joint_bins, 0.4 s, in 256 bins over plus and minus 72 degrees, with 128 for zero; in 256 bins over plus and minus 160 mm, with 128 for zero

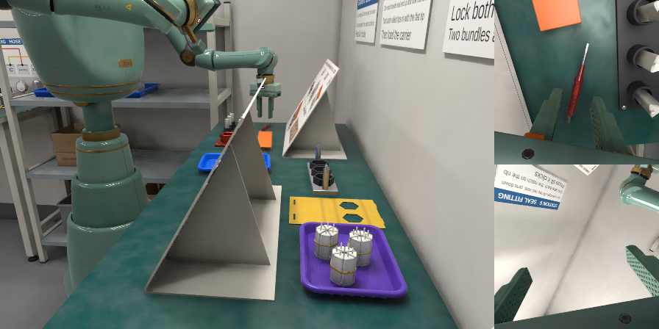R joints 68 46 -81 90 -11 39 26, 527 -66 410, 23 97 3, -78 20 -59, 110. L joints 28 14 4 66 48 -113 113, 476 370 61, 0 0 -100, -100 9 0, 34. Torso joints 466. Base. Camera 976 -961 360, -38 86 -33, 92 39 -1

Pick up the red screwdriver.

128 128 128 128 128 128 128 255 128 129 128 126 128 130 127 78 128 128 128 128
